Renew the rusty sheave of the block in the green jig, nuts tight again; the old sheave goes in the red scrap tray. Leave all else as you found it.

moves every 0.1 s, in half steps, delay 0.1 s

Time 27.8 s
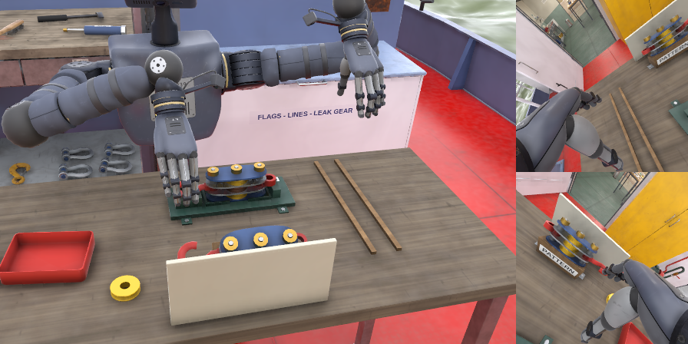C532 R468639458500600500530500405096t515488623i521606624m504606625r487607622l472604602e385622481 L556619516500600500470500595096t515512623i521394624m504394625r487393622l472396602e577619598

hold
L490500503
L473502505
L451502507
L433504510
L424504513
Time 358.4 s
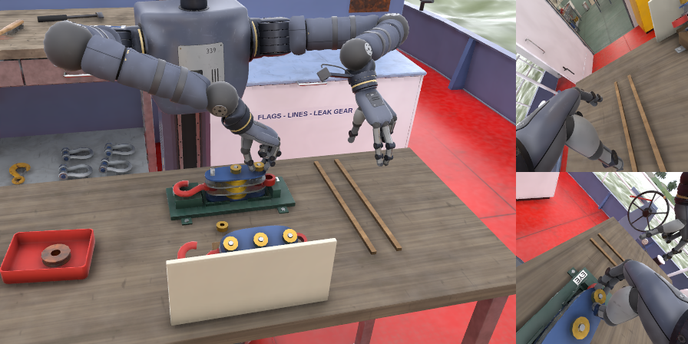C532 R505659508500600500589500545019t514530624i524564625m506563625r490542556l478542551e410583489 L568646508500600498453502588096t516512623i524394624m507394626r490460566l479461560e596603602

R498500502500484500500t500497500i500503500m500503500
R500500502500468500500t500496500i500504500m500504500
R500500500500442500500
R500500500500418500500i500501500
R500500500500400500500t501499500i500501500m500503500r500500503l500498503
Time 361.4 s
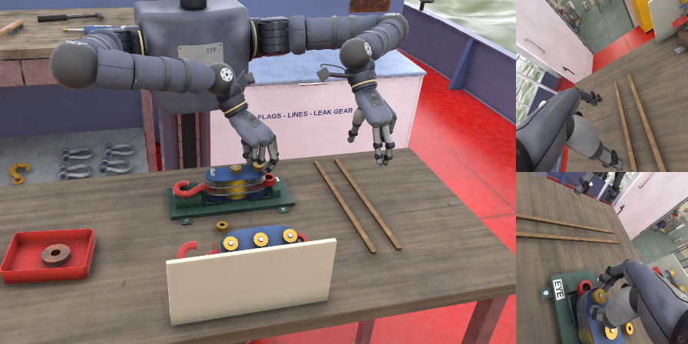C532 R504659509500600499589500455031t515524624i524569625m507569626r490540566l479539560e412592487 L568646509500600498453502588096t516512623i524394624m507394626r490460566l479461560e596603602

R502500496502446498500
Re492486504
hold
hold
Rt500503500i500496500m500495500
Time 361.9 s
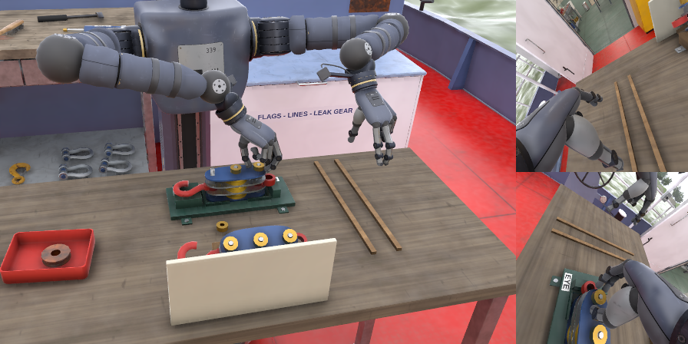C532 R504659508500600500599500486031t515524624i524569625m507569626r490540566l479539560e406589487 L568646509501600498453502588096t516512623i524394624m507394626r490460566l479461560e596603602

Rt500504500i500495500m500494500
Ri500495500m500494500
Rt500503501i500495500m500499500
Rt500503500i500494500
Rt499500500i500499500m500498499
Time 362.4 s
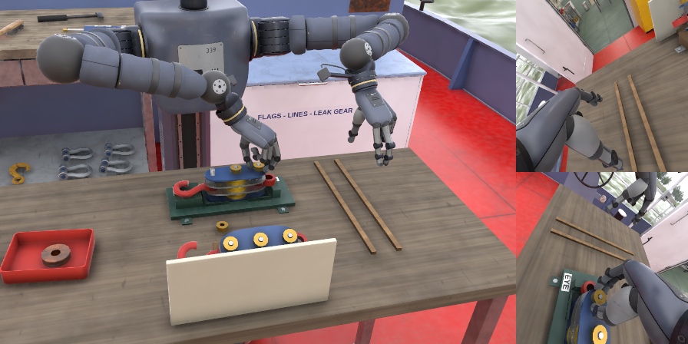C532 R505659508500600500599500486022t515527625i524564626m507565626r490540566l479539560e406589487 L568646509500600498453502588096t516512623i524394624m507394626r490460566l479461560e596603602

Rt501509497i499495498m499492497r500500499l500500499
Rt502516495i498492497m499489496r500500497l501500497
R498500500500504500500t502517495i498491497
R498500500500532500500t502517495i498490497m500490496r500500497l501501497
R498500500500562502500t502517495r500500497l501501497
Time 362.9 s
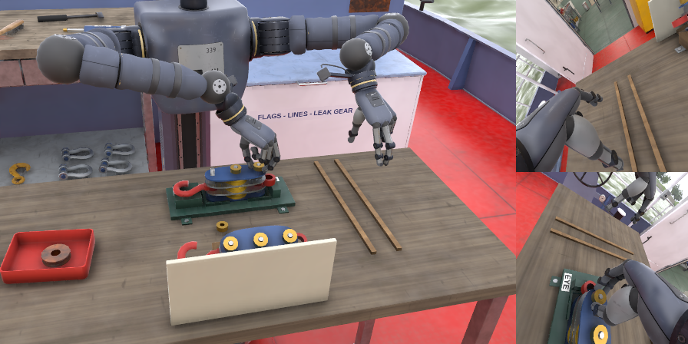C532 R504659508500600501598500482018t515530624i524563625m506563625r490540563l479539557e406589487 L568646509500600498453502588096t516512623i524394624m507394626r490460566l479461560e596603602

R498500500500584502500t502520493i498489496m500488495
R500500500498598500500t502523492i497486496m499487495r500500497l500500498
R500500500498606500500l500500498
R500498500500610500500r500501497l500500498
R498500500500612500500i498487495l500501498e602490530
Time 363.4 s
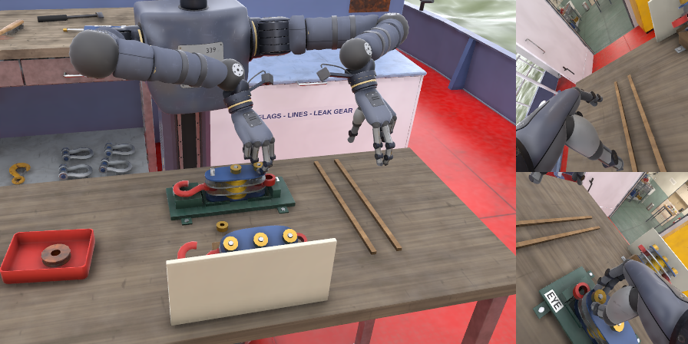C532 R505659508500600500553500415018t515530624i524562626m505562625r490540559l479540553e422587489 L568646509501600498453502588096t516512623i524394624m507394626r490460566l479461560e596603602

R498500500500610502500
R498498500500610502500t502524491r500501498l500501499e587532525
R498498500500610502500e571554516
R498500500500610500500
R498498500498610500500r499501499l500501499
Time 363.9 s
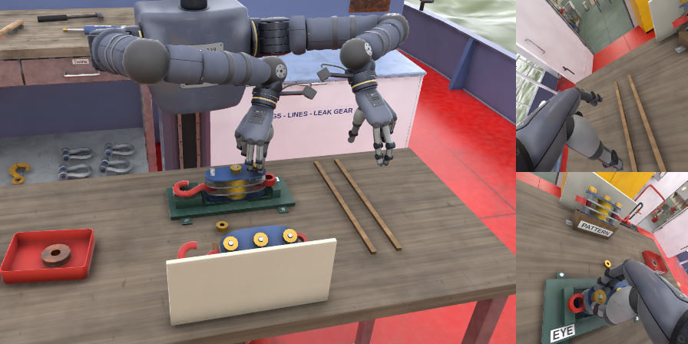C532 R505659508500600501455501411017t515530624i524562625m505562625r490542556l478541551e445592495 L568646508501600498453502588096t516512623i524394624m507394626r490460566l479461560e596603602

R498498502498608502500e541512522
R498498500500608502500e531496522
R498498500500610500500e517498513
R498498502500610498500
R498498502500608498500
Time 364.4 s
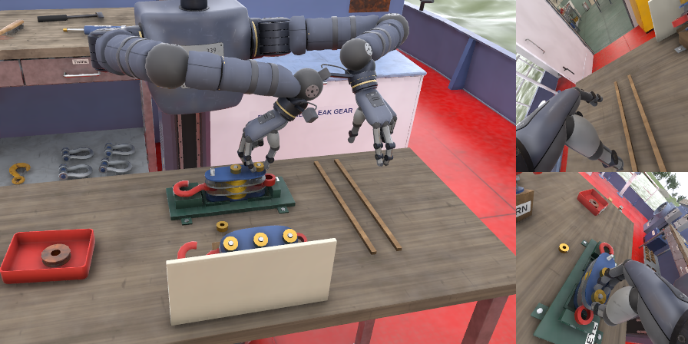C532 R505659508500600500400500491017t515530624i524562625m505562625r490542556l478542551e455596501 L568646509500600498453502588096t516512623i524394624m507394626r490460566l479461560e596603602

R498498500500608500500e477540477
R498498500500610500500
R498498502500610500500
R498498502500610500500
R498498500500610500500
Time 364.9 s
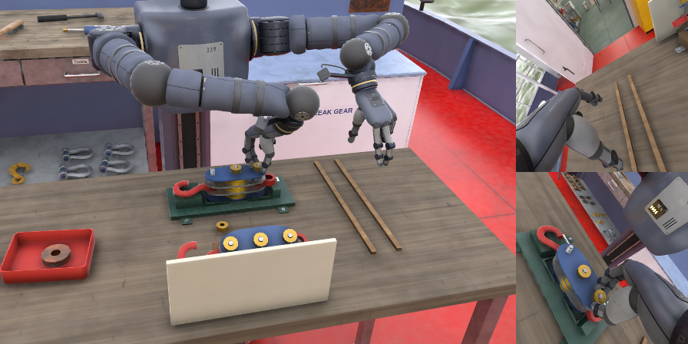C532 R505659508500600500439500580017t515530624i524562625m505562625r490542556l478542551e448603495 L568646508500600498453502588096t516512623i524394624m507394626r490460566l479461560e596603602

R498498500500610500500
R498498502500606500500
R500498502500574498500
hold
R502496500500506500500
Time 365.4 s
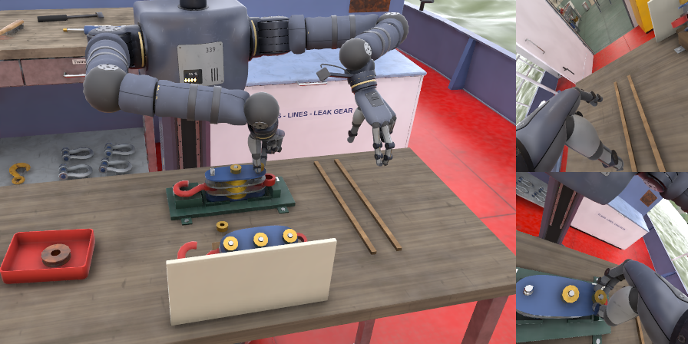C532 R504659508500600500518500598017t512530624i524561625m505563626r490542556l478542551e427603487 L567646508501600498453502588096t516512623i524394624m507394626r490460566l479461560e596603602

hold
R502498500500498500500t504520493i498489496m500490495
R500498500500482500500t502509498i499495499m500496499
R500498500498462500500t500499500i500501500m500501500
R502498502498466500500t499498500i500502500m500502500
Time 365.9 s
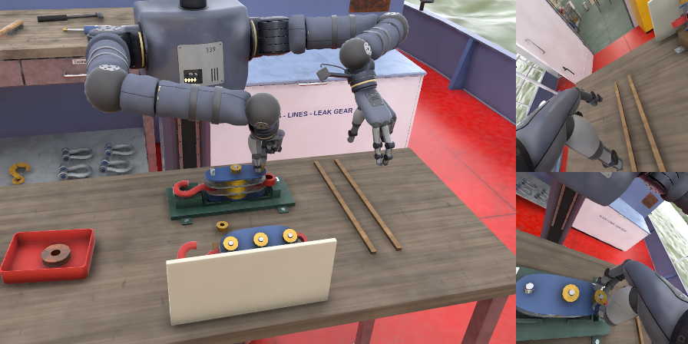C532 R504659508500600501510499600018t513530624i525562625m505563626r490542556l478542551e427604487 L568646509501600498453502588096t516512623i524394624m507394626r490460566l479461560e596603602

R500498502500484500500t499497500i500503500m500503500
Rt499497500i500504500m500504500
Rt501495500i499506500m500506500r500500503l500498503
Rt501496500m501504500r500499504
Rt502498500r500498507l501498506
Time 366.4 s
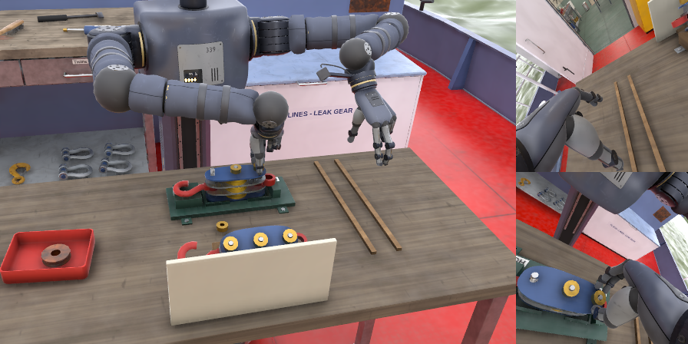C532 R504659508500600500498500600030t513524624i524568625m505569626r490542557l478541552e431604488 L568646509501600498453502588096t516512623i524394624m507394626r490460566l479461560e596603602

Rt501499500i500502500m501502500l501500504
Rt501497500i500504500m500504499r500500504l501500502
Rr500500502l500500502
Rr500500502
Rm500501500r500500502l500500502
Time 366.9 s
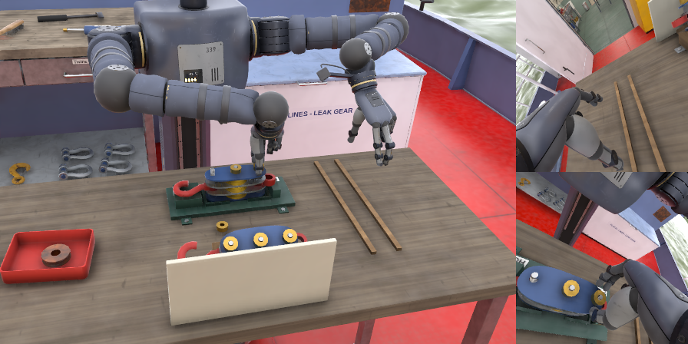C532 R504659508500600500498500600039t515520624i524574625m506574625r490541564l478540558e431604488 L568646509501600498453502588096t516512623i524394624m507394626r490460566l479461560e596603602

R500494500r500500502
R500486498l501500501
R494472492500488500500
R489462483500472500500
R482470467500448500500l500499501
R473488452500426500500
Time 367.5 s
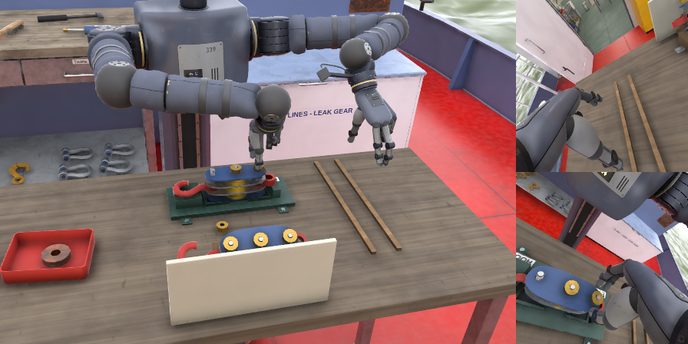C532 R503653506500600500489500599039t515520624i524574625m506574625r490541566l479540559e433602488 L568646509501600498453502588096t516512623i524394624m507394626r490460566l479461560e596603602

R467500444500412500500e541482518
R465502442498406500500e539452524
R465500442498406502500e532438528
R465504444498406502500e517454519
R469518448500406502500e505468512
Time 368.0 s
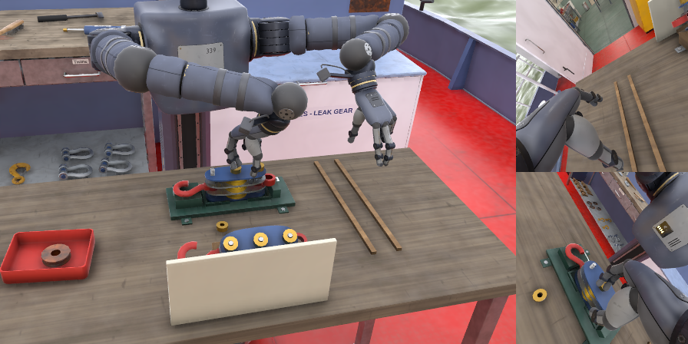C532 R495652492501600500423500563039t515520624i524574625m506574625r490541566l478539560e442594494 L568646509501600498453502588096t516512623i524394624m507394626r490460566l479461560e596603602

R471534450500406500500e494474506
R473544454498406500500e482482497
R472546456498406500500e471488490
R476550463500406500500
R480552467500408500500
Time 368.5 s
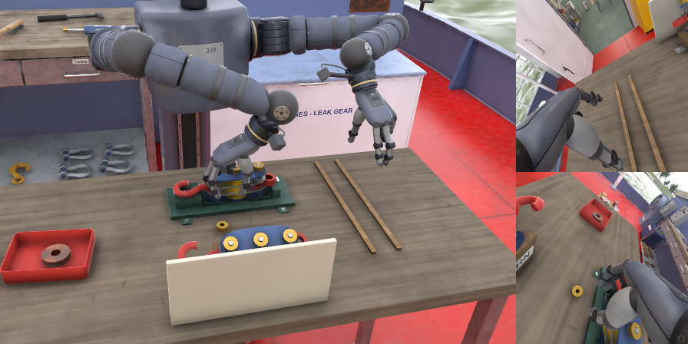C532 R488661480500600500402500482039t515520624i524574625m506574625r490541566l478539560e439588494 L568646509500600498453502588096t516512623i524394624m507394626r490460566l479461560e596603602

R485546477498422500500e459512482
R493536488498442500500
R498522496500468500500
hold
hold
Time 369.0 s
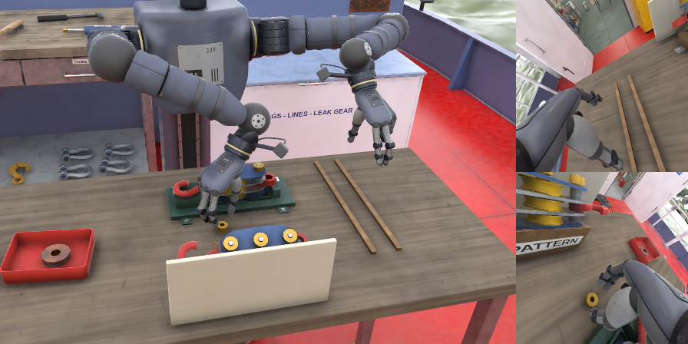C532 R484671474500600500430500429039t515520624i524574625m506574625r490541566l478539560e430589490 L568646509501600498453502588096t516512623i524394624m507394626r490460566l479461560e596603602

hold
R498514500m500499500
R498528500
R498532500
R500526500
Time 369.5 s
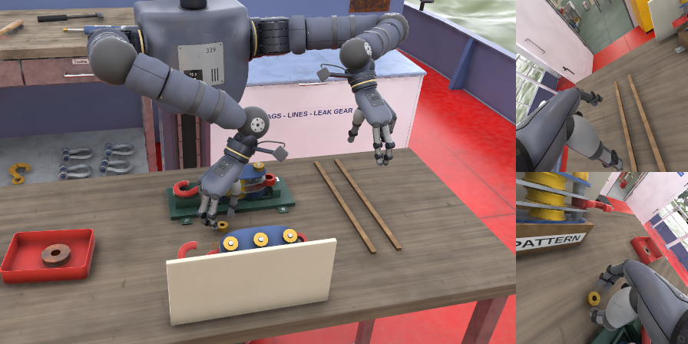C532 R484674474500600500430500428039t515520624i524574625m506573625r490541566l478539560e431591490 L568646509501600498453502588096t516512623i524394624m507394626r490460566l479461560e596603602

R500514500
R500504500
hold
hold
Rt500504500i500495500m500496500
hold
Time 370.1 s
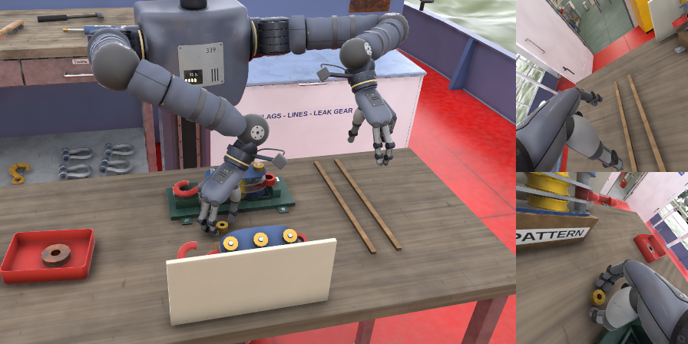C532 R484678474500600500430500429039t515520624i524574625m506573625r490541566l478539560e431593490 L568646509501600498453502588096t516512623i524394624m507394626r490460566l479461560e596603602

Rt500504500i500494500m500496500
Rt500504500i500494500m500496500
Ri500494500m500496500
Rt500503500i500494500m500496500
Rt500504500i500494500m500496500
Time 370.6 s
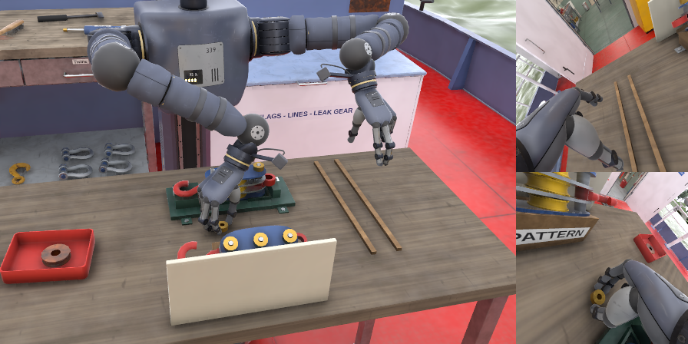C532 R484678474500600500430500429024t515526624i524564626m506566625r490541566l478539560e431593490 L568646509501600498453502588096t516512623i524394624m507394626r490460566l479461560e596603602

Rt500501500i500499499m500496500
Rt500499500i499500499m500496500
Rm500496500
Rm500496500
Rt501504500m501500500
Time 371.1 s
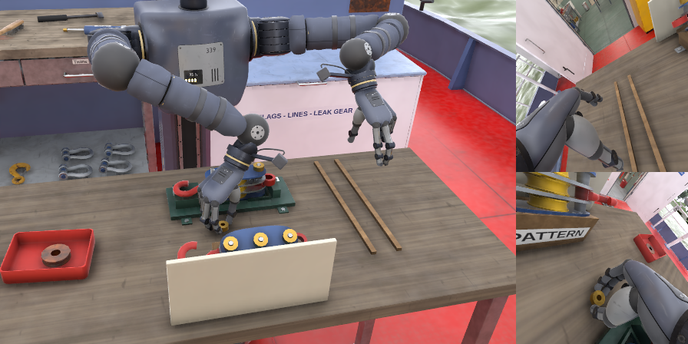C532 R484678474500600500430500429022t515525624i523563625m506560625r490541566l478539560e431593490 L568646509501600498453502588096t516512623i524394624m507394626r490460566l479461560e596603602

Rt501509498i500497499m500499499r500500498l500501498
Rr500500497l501500497
R500498500l501500497
R500494500t500507498i499496499m500497498r500500497l501501497
R500492500t500508498i499495499m500496498r500500497l501501497
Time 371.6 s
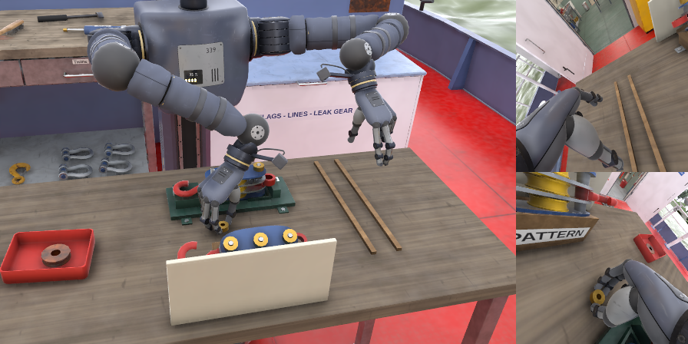C532 R484678474500600500430500429019t515528624i524563625m506561625r490540564l479539557e431593490 L568646509501600498453502588096t516512623i524394624m507394626r490460566l479461560e596603602

Rt500509498
Ri499494499r500500497l500500498
Rl500500498
Rt501510498i499494498m500496498r500501497l500500498
R500492502r500501497l500501498
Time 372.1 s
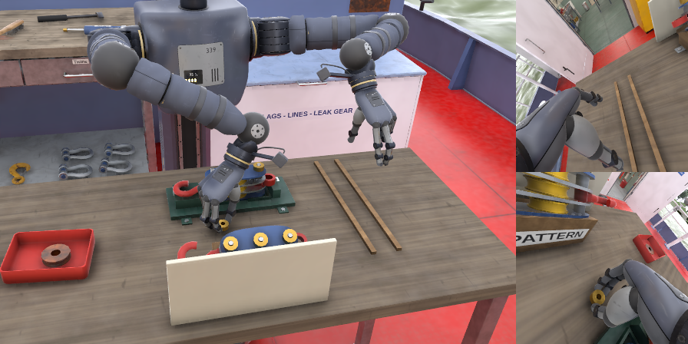C532 R484677474500600500430500429019t514528624i523562626m506560624r490540559l479540553e431593490 L568646509501600498453502588096t516512623i524394624m507394626r490460566l479461560e596603602

R500476502m500495499
R498456504500488500500t502511497r500501498l500501499
R497436510500466500500l500501499
R495434516500442500500t501512497i499494498m500495498r500501499
R495446524500420500500i499493498r499501499
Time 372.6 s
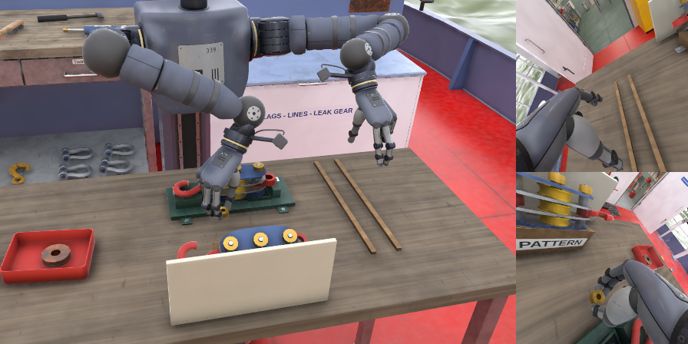C532 R484666475500600500443500418018t515528624i523563625m506560625r490542556l478542551e427587490 L568646509500600498453502588096t516512623i524394624m507394626r490460566l479461560e596603602

R492458528500408500500t501513497
R492462528500404500500
R494462530500404500500r500501500e403476510
R494466532500404500500e401486512
R492474534500404500500e401500512
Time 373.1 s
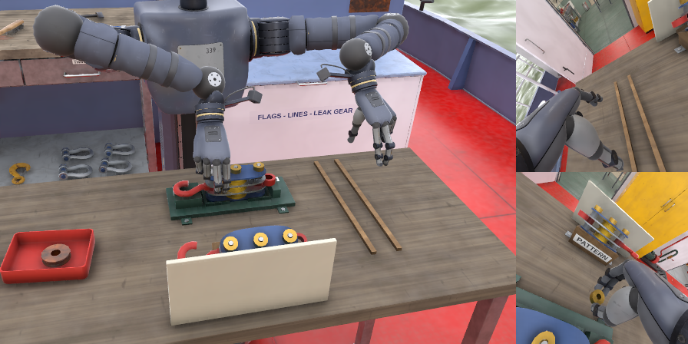C532 R483655483500600500524500403018t515528624i524563625m507560625r490543556l478542551e405577492 L568646509500600498453502588096t516512623i524394624m507394626r490460566l479461560e596603602

R492482538502404500500
R490492541502406500500
R492498542502410498500
R492500540502416498500
R494498534502428500500e470512506
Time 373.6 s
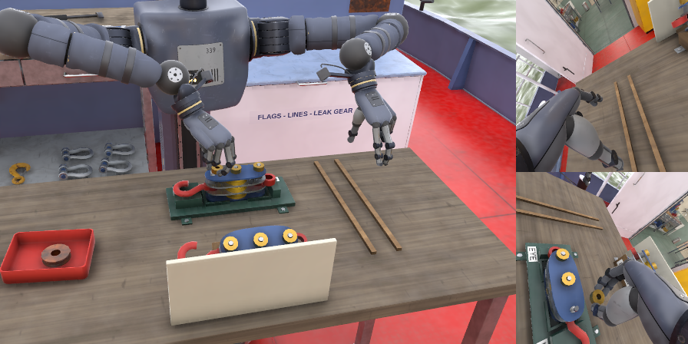C532 R480652494500600500589500455018t515528624i524563625m507560625r490543556l478542551e383580495 L568646509500600498453502588096t516512623i524394624m507394626r490460566l479461560e596603602

R496500526502446500500e484510501
R499500512500472500500
hold
hold
hold
R491502512
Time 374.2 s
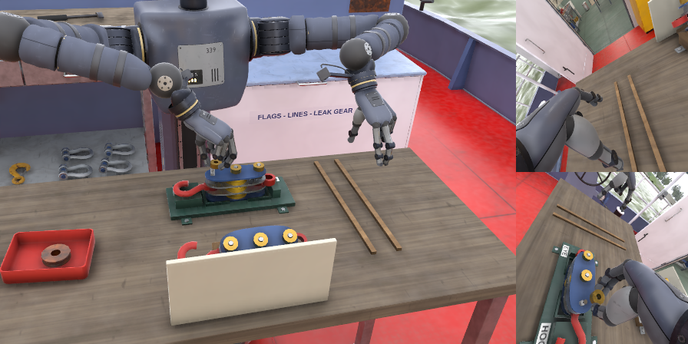C532 R480652498500600500599500486018t515528624i524563625m507560625r490543556l478542551e379582496 L568646509501600498453502588096t516512623i524394624m507394626r490460566l479461560e596603602

R485506521
R485510517
R492514508
R498516502502500500500
R500514500
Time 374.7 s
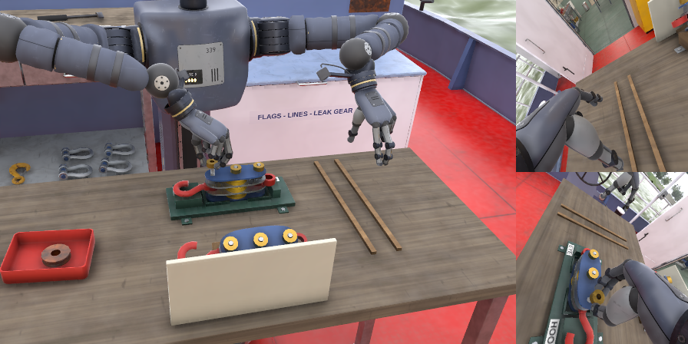C532 R477654501500600500599500486018t515528624i524563625m507560625r490543556l478542551e377583496 L568646509501600498453502588096t516512623i524394624m507394626r490460566l479461560e596603602

R500508500
hold
hold
hold
R500508500
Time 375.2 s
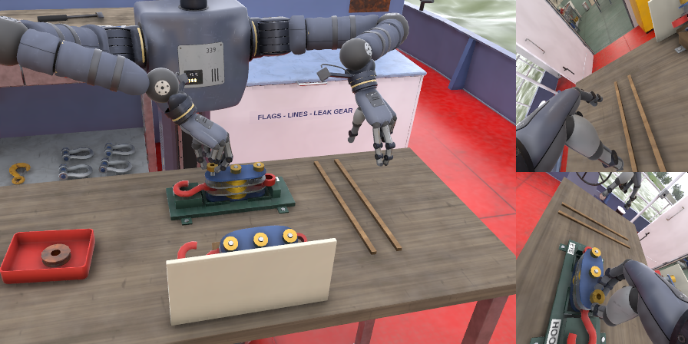C532 R477656501500600500599500486018t515529624i524563625m507560625r490543556l478542551e377584496 L568646509501600498453502588096t516512623i524394624m507394626r490460566l479461560e596603602

R500512500
R500510500
hold
R498500502
hold
R498502502500504500500t501512497i499492497m499494497
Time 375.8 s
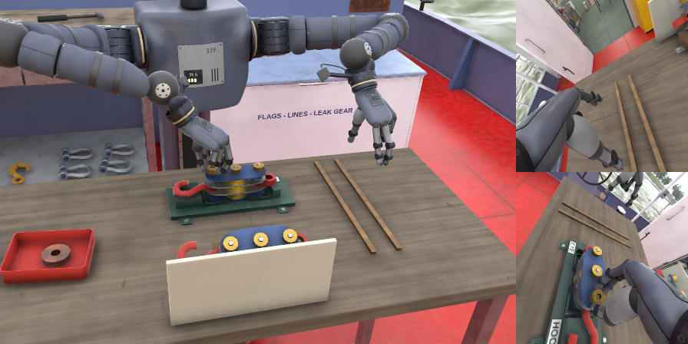C532 R478657501500600500599500486018t515529624i524563625m507560625r490543556l478542551e377585495 L568646509501600498453502588096t516512623i524394624m507394626r490460566l479461560e596603602

R498502502500528502500
R498502502500554502500
R498502500500576500500
R498500500500588500500
R500500500500596500500
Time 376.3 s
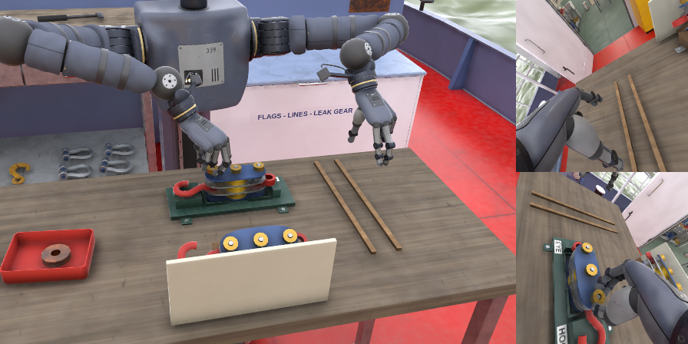C532 R477658501500600501588501453018t514529624i524562625m506560625r490543556l478542551e381584494 L568646509501600498453502588096t516512623i524394624m507394626r490460566l479461560e596603602

R500502500498604500500t503512497
R502500500498606500500
R502500500498606502500e624482497
R502500500500606502500
R502500500500608502500
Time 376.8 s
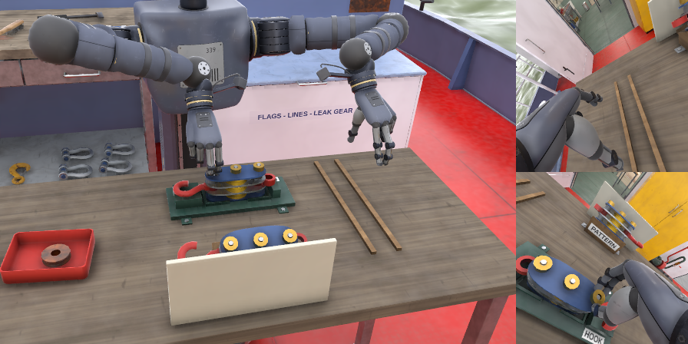C532 R477658501500600500516500401018t514528624i524562624m506560624r490543556l478542551e406580490 L568646509501600498453502588096t516512623i524394624m507394626r490460566l479461560e596603602

R502500498500608500500
R502500498500608500500t505513496i499493498m500495498
R504500498500606502500
R504500498500606502500
R502500496500608500500
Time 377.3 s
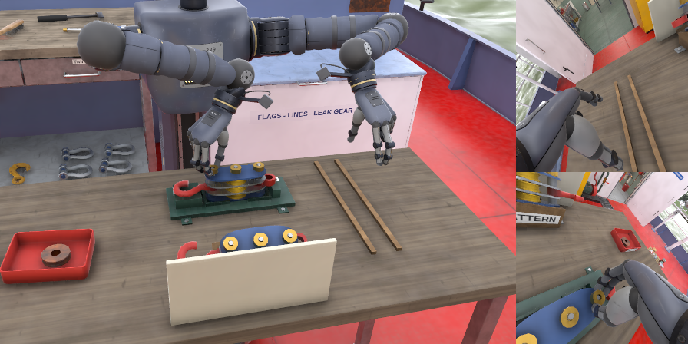C532 R477658501500600500427500432018t513528624i524561624m506560624r490543556l478542551e427584491 L568646509501600498453502588096t516512623i524394624m507394626r490460566l479461560e596603602

R502500496500608500500
R502500496500606500500
R502500496500606500500
R500500496500608498500
R500500496500608498500
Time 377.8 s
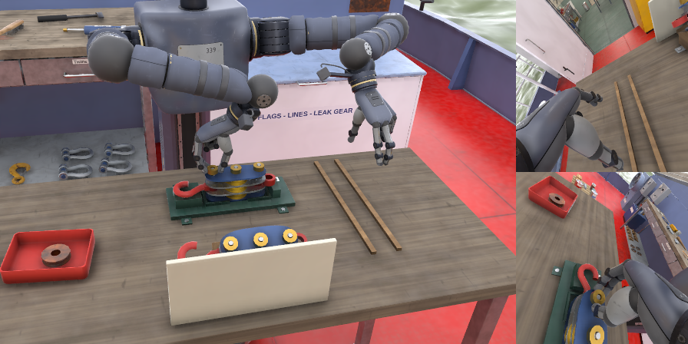C532 R477658502499600500402499522018t514528624i524562625m506560625r490543556l478542551e429590490 L568646509501600498453502588096t516512623i524394624m507394626r490460566l479461560e596603602

R500500494500608500500
R498500494500608500500e439504488
R498500496500608498500
R496500496500608498500
R496500496500608498500t506513497e408490501
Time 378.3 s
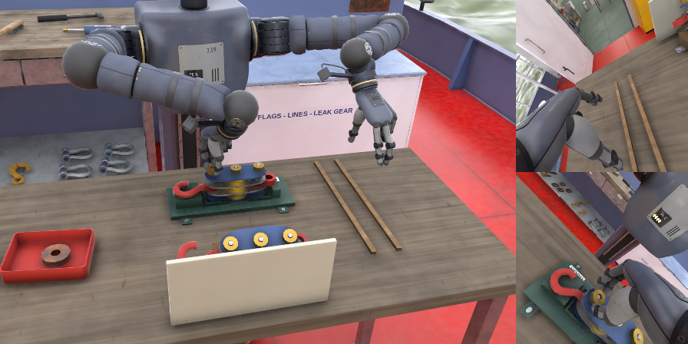C532 R478658502499600500464500593018t514528624i524562625m506560625r490543556l478542551e416592487 L568646509500600498453502588096t516512623i524394624m507394626r490460566l479461560e596603602

R496500496500608498500
R496500496500608498500
R494500498500606498500
R494500498500576498500
R496500500500534498500
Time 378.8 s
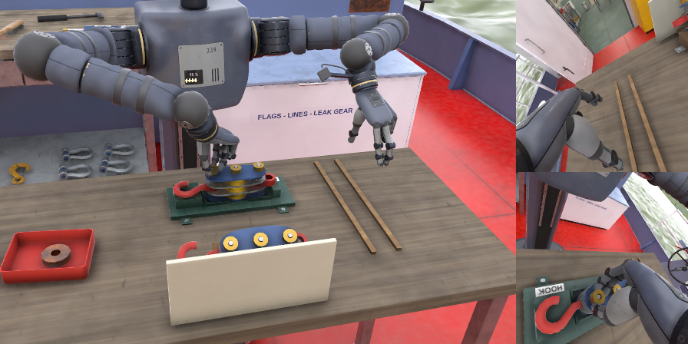C532 R478658501499600500557501582018t515529624i524562625m506560625r490543556l478542551e392588489 L568646509500600498453502588096t516512623i524394624m507394626r490460566l479461560e596603602

Rt505512497i498491497
R496500500500502500500
hold
Rt504511498i498492498
R496500500500498498500t502505499i499496499m500498499
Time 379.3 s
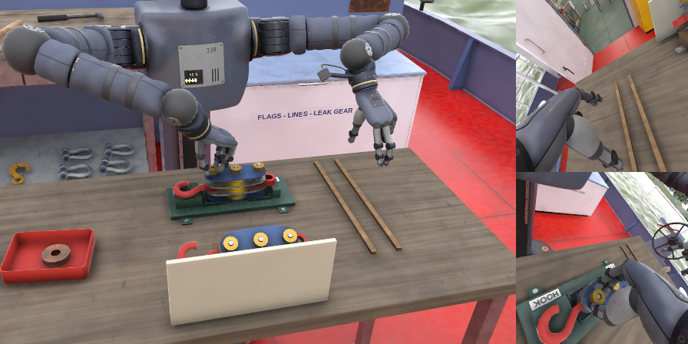C532 R478658501500600500569500572018t515529624i524563625m506560625r490543556l478542551e389587490 L568646509500600498453502588096t516512623i524394624m507394626r490460566l479461560e596603602

R496500500500496498500t500499500i501500500m500501500
R496500500500490500500t500498500i501502500m500502500
R496500500498482500500t500497500i500503500m500503500
R498500500498460500500t500496500i500504500m500503500e531508492
R500500500500434500500t500498500
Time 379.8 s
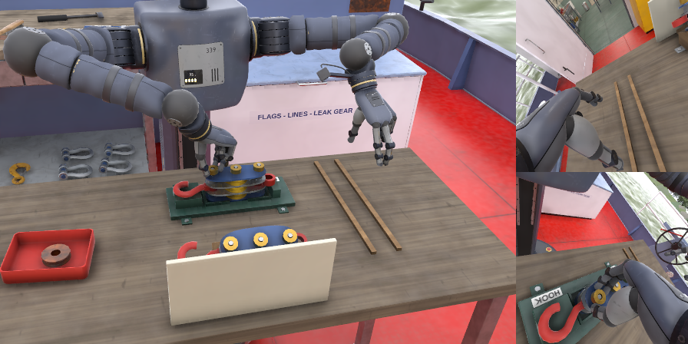C532 R477658501500600500563500577023t515527624i524565625m506564625r490543556l478542551e390588490 L568646509501600498453502588096t516512623i524394624m507394626r490460566l479461560e596603602

R500500500500412500500i500501500
R502500498500402500500
R502500500500396500500
R500500502500396500500e588500501
R500500500500396500500i500501500m500503500r500499502l500499501
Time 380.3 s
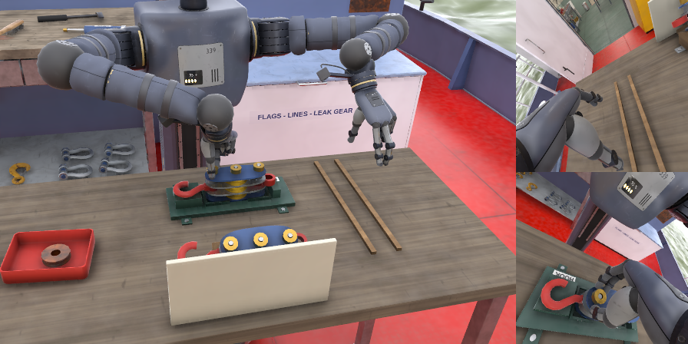C532 R477658501500600500490500599028t514524624i524568625m506566625r490543556l478542551e408592487 L568646508501600498453502588096t516512623i524394624m507394626r490460566l479461560e596603602

R500498500500396502500r500500503
R500500500498396502500r500500504l501497503
R500500500498396500500r500500504l501499505
R500500500500396500500i500501500m501501500r500498506l501499503e543464521
R500500500500396500500r500498504l500500502e535450524
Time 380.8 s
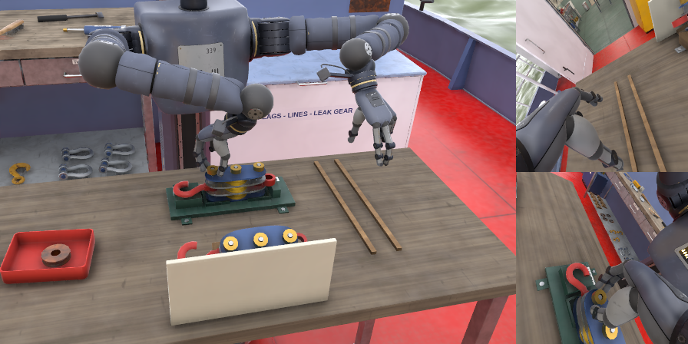C532 R477658501500600500413500549029t514524624i524569625m506569625r490543560l479539554e426592489 L568646509501600498453502588096t516512623i524394624m507394626r490460566l479461560e596603602

R500500502500396500500r500498503l500500502e524442527
R498500502500396500500r500500502
R498498500500396500500r500500502
R498500500500396500500r500500501l500500502e478478503
R498500500500396500500
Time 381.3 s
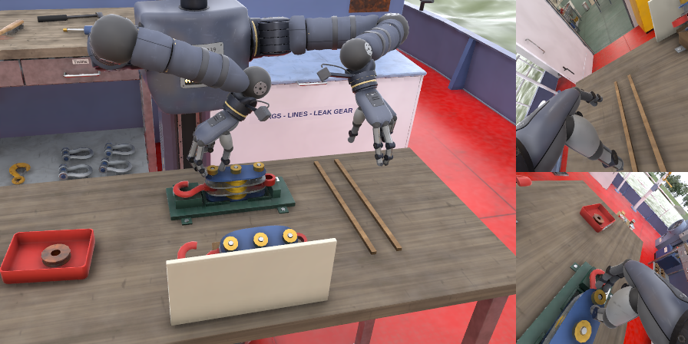C532 R477658501500600500410500456030t514524624i524569625m507569625r490541565l478539557e430580494 L568646509500600498453502588096t516512623i524394624m507394626r490460566l479461560e596603602

R500500500500396500500
R500500500500398500500l501500501
R500498500500398500500
R500498500500396500500
R498500500500396500500
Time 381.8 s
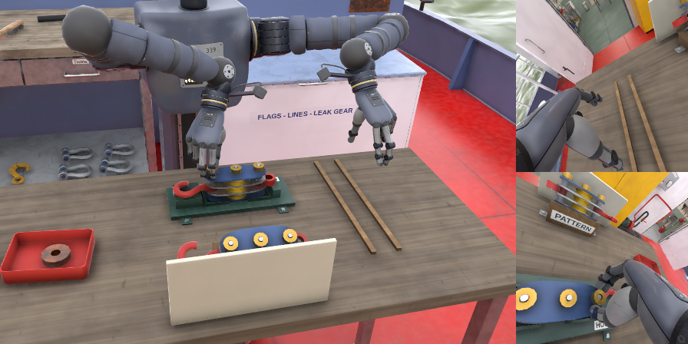C532 R478658501500600500485500401030t514524624i524569625m507569625r490541566l479539559e416577492 L568646509500600498453502588096t516512623i524394624m507394626r490460566l479461560e596603602

R498500500500396500500
R498500500500396498500
R498500500500402498500
R498500498500408498500e415516519
R500500498500426500500
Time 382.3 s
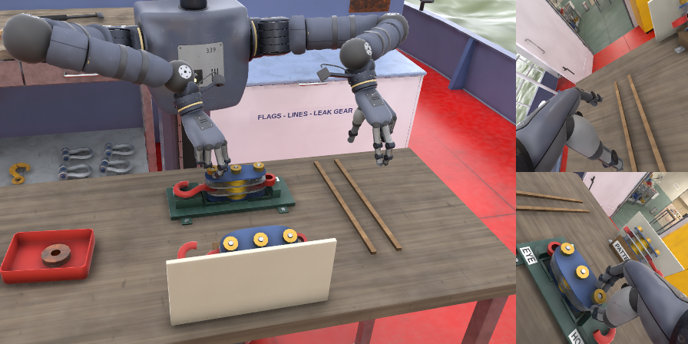C532 R477658501500600500572500430030t514524624i524569625m507569625r490541566l479539559e387582493 L568646509500600498453502588096t516512623i524394624m507394626r490460566l479461560e596603602

R502500498500460498500
R502500498502488498500
hold
hold
Rt501504500i500495500m500495500
